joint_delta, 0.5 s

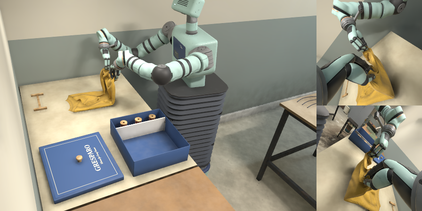R joints 48 24 -2 95 118 -130 4, 508 -138 171, 1 11 -99, 11 99 11, 0, tips 12 36 103, 16 48 105, 4 48 104. L joints 87 49 -76 105 97 -52 23, 486 -2 170, 2 -6 -100, -39 92 -6, 1, tips 12 -34 103, 16 -48 104, 4 -48 104. Torso joints 239. Base. Camera 753 1384 923, -31 -78 -55, -94 32 8

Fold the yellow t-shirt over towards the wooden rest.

R506493502479492499489501t502517493i500488495m500494498 L496494501482512501481499t502484493i500511496m500504498 B518502500
